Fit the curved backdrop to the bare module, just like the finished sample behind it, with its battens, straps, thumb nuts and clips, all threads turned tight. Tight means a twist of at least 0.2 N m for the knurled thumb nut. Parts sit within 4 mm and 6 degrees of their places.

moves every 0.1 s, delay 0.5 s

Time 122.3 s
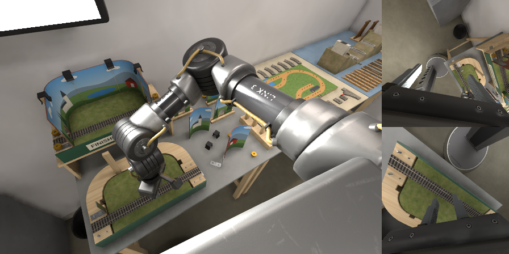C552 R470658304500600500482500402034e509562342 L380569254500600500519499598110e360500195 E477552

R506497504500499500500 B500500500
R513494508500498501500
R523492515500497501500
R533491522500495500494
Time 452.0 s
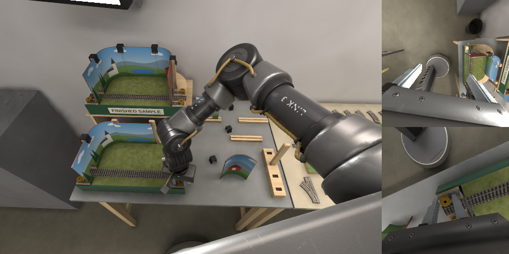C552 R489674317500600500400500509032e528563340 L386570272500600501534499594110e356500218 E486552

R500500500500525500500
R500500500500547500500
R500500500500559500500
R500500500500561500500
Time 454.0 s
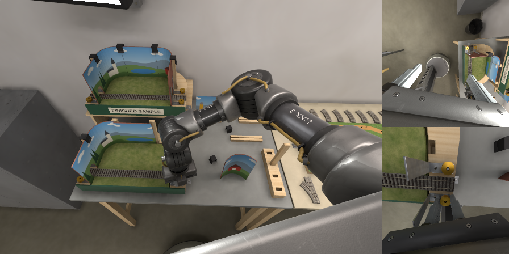C552 R489674317500600500598500517024e539579340 L386570272500600501534499594110e356500218 E486552

R500500500500561499500e499499500
R500500500500562500500e500500500
R501500500500562500500e499497501
R501500500500561500500
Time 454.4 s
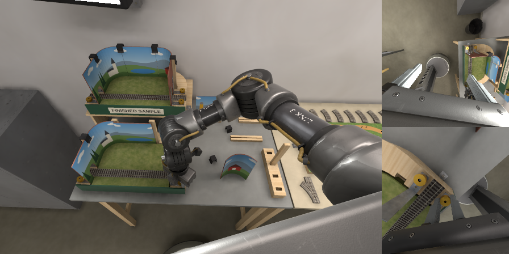C552 R489674317500600499576500435024e539580340 L386570272500600501534499594110e356500218 E486552

R500500500500561499500e503507498
R500500500500558499500
R500500500500537500500
hold
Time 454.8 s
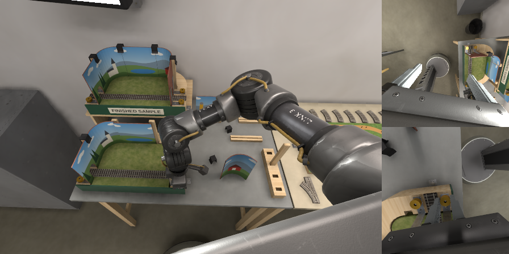C552 R489674317500600500498500400024e539580340 L386570272500600501534499594110e356500218 E486552

hold
hold
R500500500500500500510
R500500500500500500507
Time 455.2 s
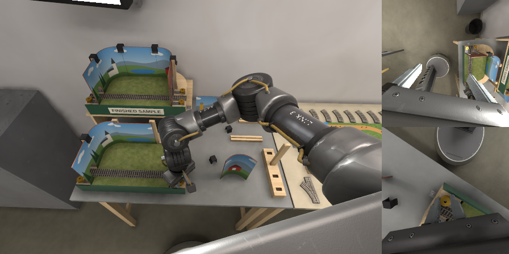C552 R489674317500600500422500437024e540582339 L386570272500600501534499594110e356500218 E486552

hold
hold
R500500500500487500500
R501500500500463501500e497491503
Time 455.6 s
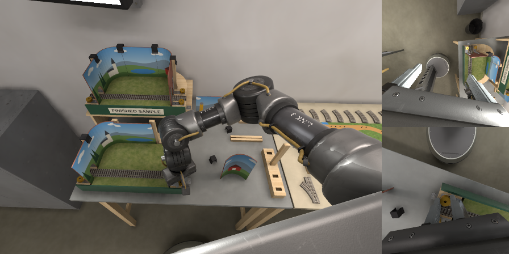C552 R489674317500600500415500447024e540583339 L386570272500600501534499594110e356500218 E486552

R500500500500446501500
R500500500500439500500
R500500500500439500500e491486502
R501500500500439500500
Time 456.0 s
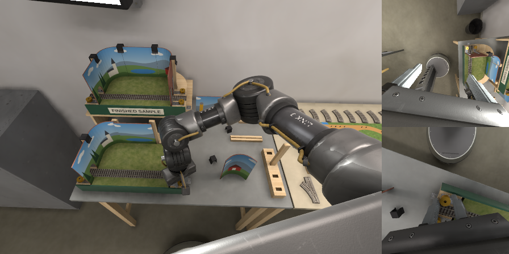C552 R489674317500600500416500446031e540583339 L386570272500600501534499594110e356500218 E486552

R500499500500439500500
R500499499500438500500e491484502
R500499500500439501500
R501500500500439501500e491484501
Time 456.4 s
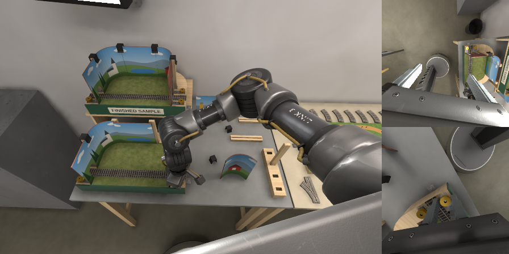C552 R488674317500600500477500403031e538579340 L386569272500600501534499594110e356500218 E486552

R500500500500439500500
R500500500500439500500
R500500500500439500500e496493500
R500500500500439500500
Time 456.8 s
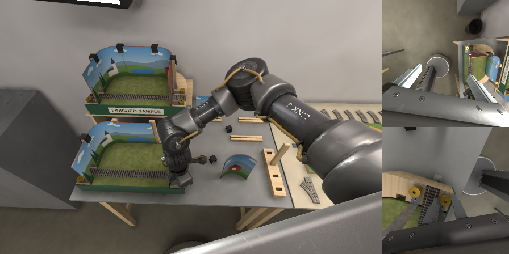C552 R489674317500600500560500420031e535573341 L386569272500600501534499594110e356500218 E486552

R501500500500439500500e501501500
R500500500500439501500
R500500500500439501500e503501501
R500500500500438500500e502500501
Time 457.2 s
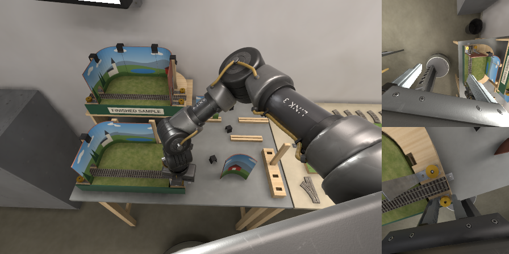C552 R489674317500600500600500497031e531567341 L386569272500600501534499594110e356500218 E486552

R500500500500439500500e501502500
R500499500500439500500e499498500
R501500500500440500500e499498500
R501500500500440500500e501501500
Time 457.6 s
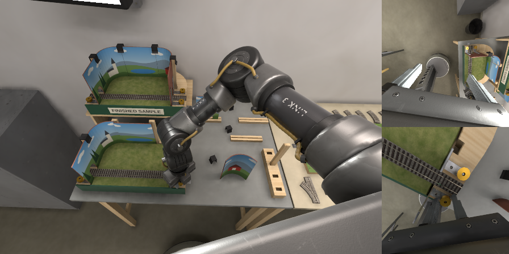C552 R489674317500600500566500575031e530566340 L386570272500600501534499594110e356500218 E486552

R500500500500438501500e500500500
R500500500500438501500e500500500
R500500500500438500500e499498500
R500499499500439500500
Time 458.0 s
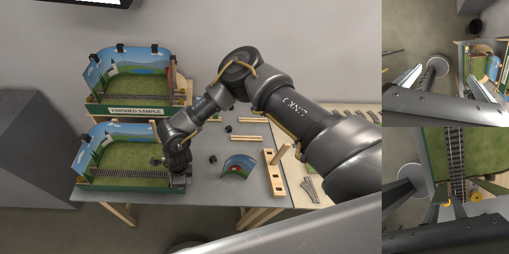C552 R489674317500600500483500599031e530566341 L386570272500600501534499594110e356500218 E486552

R500500500500452500469
R500500500500476500500
hold
hold
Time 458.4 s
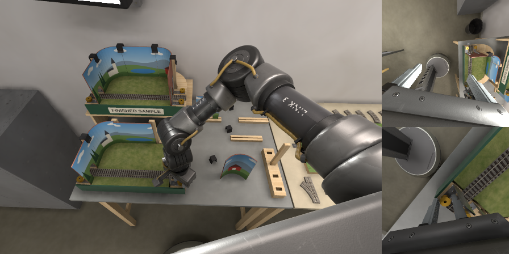C552 R489674317500600500413500549031e530565341 L386570272500600501534499594110e356500218 E486552

R500500500500513500500
R500500500500537500500
R500500500500555500500
R500500500500561500500
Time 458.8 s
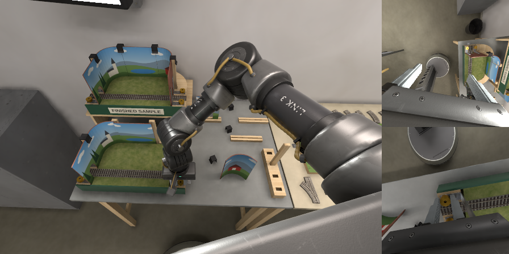C552 R489674317500600500400500497024e528563340 L386570272500600501534499594110e356500218 E486552

R500500500500561500500
R500500500499561500500
R500500500499561500500e510513500
R500500500500562500500
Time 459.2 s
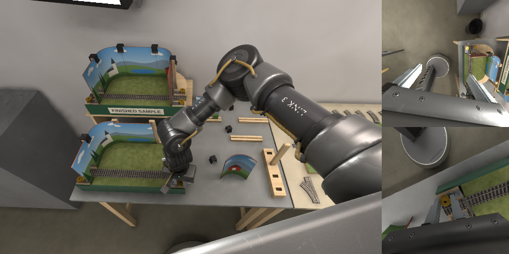C552 R489674317500600500405500530024e529565340 L386570272500600501534499594110e356500218 E486552

R500500500500561499500
R500500500500560499500
R500500500500561500500
R500500500500562500500e506511498
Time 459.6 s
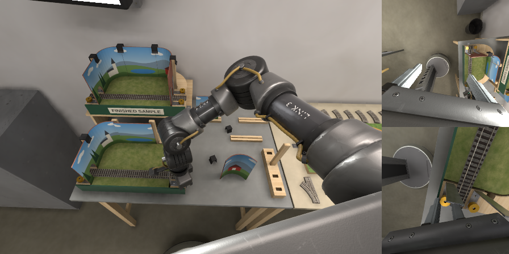C552 R489674317500600499463500593024e534572341 L386570272500600501534499594110e356500218 E486552

R500500500500561500500e501501500
R500500501500562500500
R500500501500561499500e498498500
R500500501500561499500
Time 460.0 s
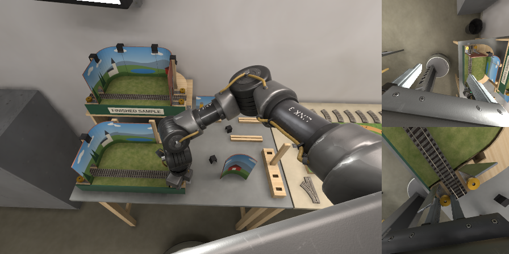C552 R489674316500600499549500587024e538577340 L386569272500600501534499594110e356500218 E486552

R500500501500562499500e498498500
R500500501500561499500e499499500
R500500501500561499500e497495501
R501500501500561499500e499499500
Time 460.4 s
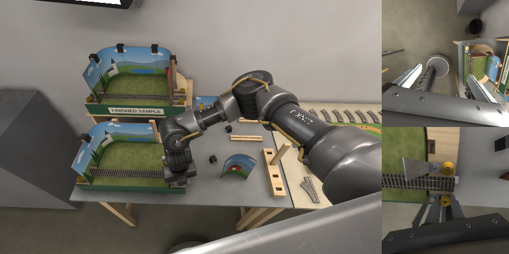C552 R489674317500600499599501517024e540580340 L386570272500600501534499594110e356500218 E486552

R501500500500561499500e500500500
R501500500500562499500e500500500
R501500500500561500500e499497501
R501500500500561500500e499499500
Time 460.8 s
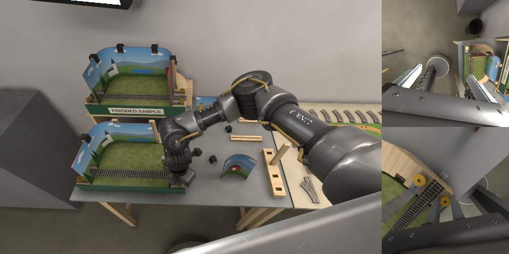C552 R489674317500600499576500434024e539580340 L386570272500600501534499594110e356500218 E486552

R501500500500561499500
R501500500500562499500
R501500500500548500500e504509498
R500500500500524500500
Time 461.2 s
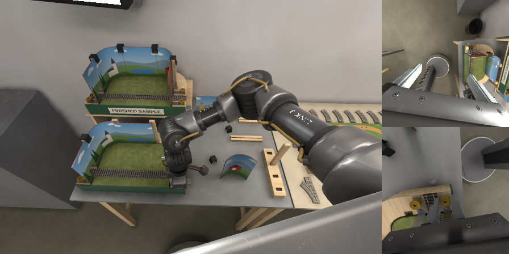C552 R489674317500600500496500400024e539580340 L386570272500600501534499594110e356500218 E486552

R500500500500507500500
hold
hold
R500500500500500500510
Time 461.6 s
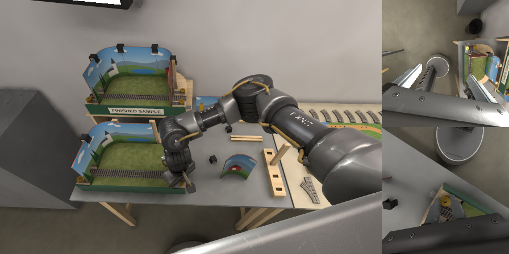C552 R489674317500600500421500438024e540583339 L386570272500600501534499594110e356500218 E486552

R500500500500500500507
hold
hold
R500500499500487500500
R500500499500463500500
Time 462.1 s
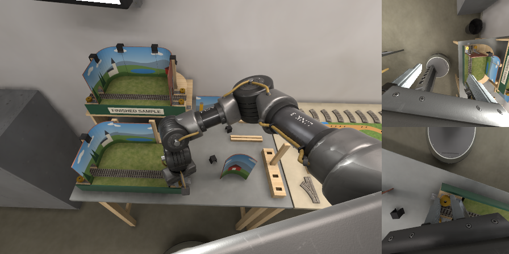C552 R489674317500600500414500449024e540583339 L386570272500600501534499594110e356500218 E486552

R500499500500446500500
R501500500500441500500e495485504
R501500500499440501500
R500500500500439501500
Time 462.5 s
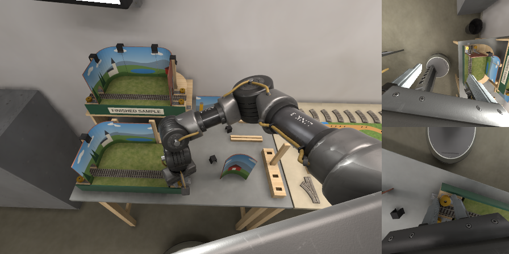C552 R489674317500600500414500449031e540583339 L386570272500600501534499594110e356500218 E486552

R500499500500439500500e491485502
R500500500500440500500
R500500500500440500500e490484501
R500500500500440500500
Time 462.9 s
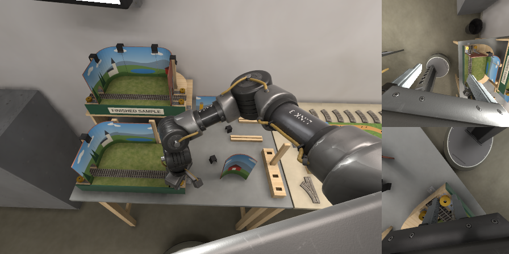C552 R489674317500600500464500407031e538579340 L386570272500600501534499594110e356500218 E486552

R500499500500440501500
R500500500500440501500e490484500
R501500500500439500500e492488500
R500499500500439500500e496494500
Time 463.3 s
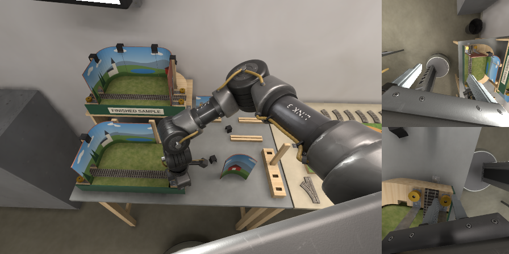C552 R489674317500600500548500412031e535573341 L386569272500600501534499594110e356500218 E486552

R500500500500441500500e501502500
R500500500500440501500
R501500500500440501500e501501500
R501500500500440500500e500500500
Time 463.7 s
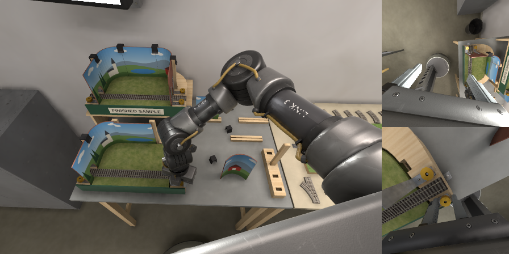C552 R489675317500600500598500480031e531567341 L386570272500600501534499594110e356500218 E486552

R500500500500440500500e502504500
R500500500500440501500
R500500500500439501500e500500500
R500499500500440500500e500500500
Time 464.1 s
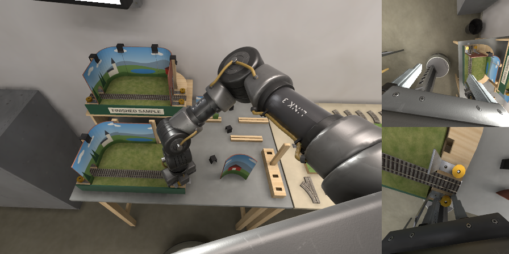C552 R489674317500600500578500563031e530566340 L386570272500600501534499594110e356500218 E486552

R500500500500441500500e501502500
R501500500500440500500e500499500
R501500500500452500469e501502500
R500500500500476500500
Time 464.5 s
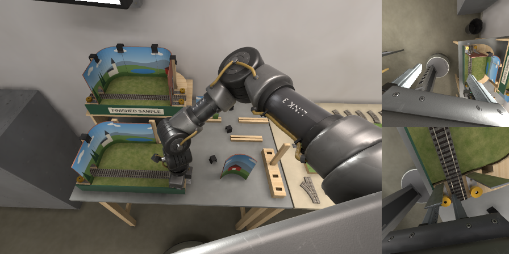C552 R489674317500600500502500600031e530566341 L386570272500600501534499594110e356500218 E486552

hold
R500500500
R500500500500513500500
R500500500500536500500
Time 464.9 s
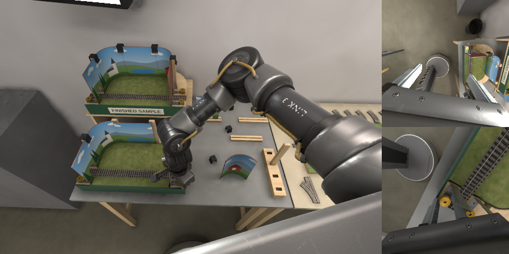C552 R489674317500600500424500565031e530566340 L386570272500600501534499594110e356500218 E486552

R500500500500553500500
R500500500500559500500
R500500500500559500500
R500500500500559500500
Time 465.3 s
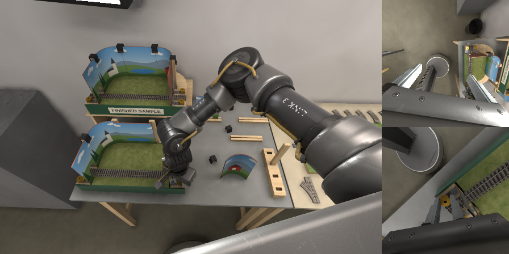C552 R489674317500600500412500548024e530566341 L386569272500600501534499594110e356500218 E486552

R500500500500560500500
R500500500500559500500
R500500500500558500500
R500500500500559499500e504510498
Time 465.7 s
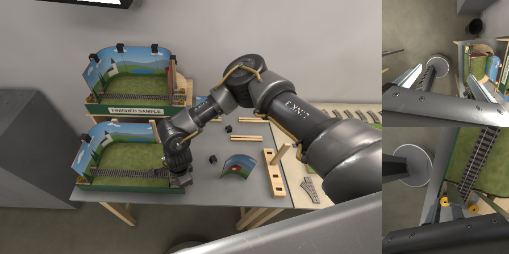C552 R489674317500600500459500591024e534571341 L386569272500600501534499594110e356500218 E486552

R500500500500559499500e500500500
R500500500500559499500
R500500500500552499500e500500500
R500500500500542500500e498496501
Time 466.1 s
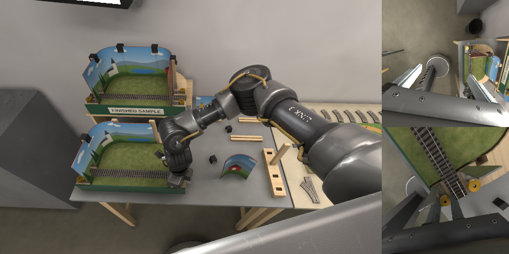C552 R489674317500600500542500591023e538578340 L386570272500600501534499594110e356500218 E486552

R500500500500532500500
R500500500500529500500
R500500500500529500500e500500500
R500500500499529500500e497494501
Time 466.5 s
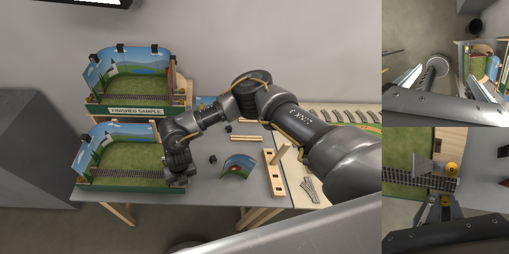C552 R489674317500600500596500528023e539581340 L386570272500600501534499594110e356500218 E486552

R500500500499529500500
R500500500500495500500e500501500
hold
hold
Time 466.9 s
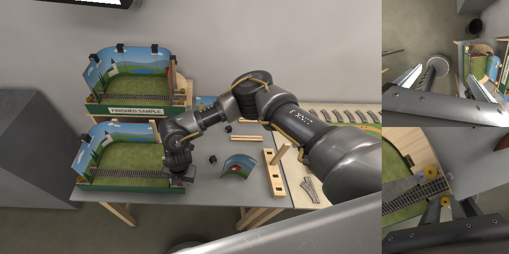C552 R489674317500600500597500475023e539581339 L386570272500600501534499594110e356500218 E486552

hold
hold
R500500500500510500500
R500500500500521500500
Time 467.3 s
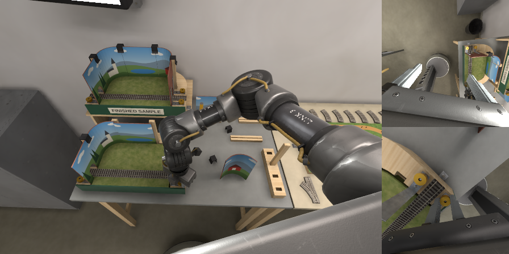C552 R489674317500600499588500453023e539580340 L386570272500600501534499594110e356500218 E486552

R500500500500527500500e499498500
R500500500500527500500e497494501
R500500500500527500500
R500500500500526500500
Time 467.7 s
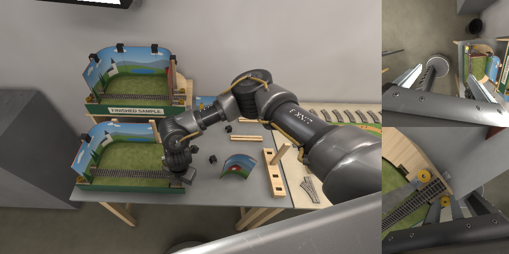C552 R489674317500600500591500459023e539580340 L386569272500600501534499594110e356500218 E486552

R500500500500517500500
hold
hold
hold
